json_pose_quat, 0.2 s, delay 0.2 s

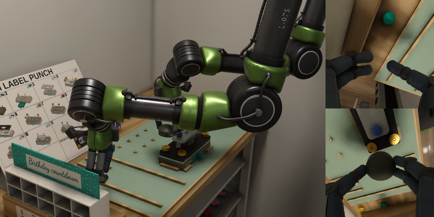R 430 89 140, 1 1 -100, -96 26 -1, 40, tips 0 -28 144, 12 29 147, -12 29 147. L 448 360 108, 0 0 -100, 34 -94 0, 20, tips 0 19 129, 12 -18 131, -12 -18 131. Base. Camera -111 1019 630, 48 -80 -37, -85 -52 2
{"right": {"position": [0.430, 0.089, 0.140], "rotation": [0.006, -0.607, 0.795, 0.001], "gripper": 0.040, "thumb": [0.000, -0.028, 0.144], "index": [0.012, 0.029, 0.147], "middle": [-0.012, 0.029, 0.147]}, "left": {"position": [0.448, 0.360, 0.108], "rotation": [0.001, 0.985, 0.174, -0.003], "gripper": 0.020, "thumb": [0.000, 0.019, 0.129], "index": [0.012, -0.018, 0.131], "middle": [-0.012, -0.018, 0.131]}, "base": [0.000, 0.000, 0.000]}

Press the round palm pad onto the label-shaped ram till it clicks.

{"right": {"position": [0.415, -0.004, 0.148], "rotation": [0.004, -0.607, 0.795, 0.000], "gripper": 0.026, "thumb": [0.000, 0.004, 0.130], "index": [0.012, 0.000, 0.137], "middle": [-0.012, 0.001, 0.137]}, "left": {"index": [0.012, -0.017, 0.130]}}
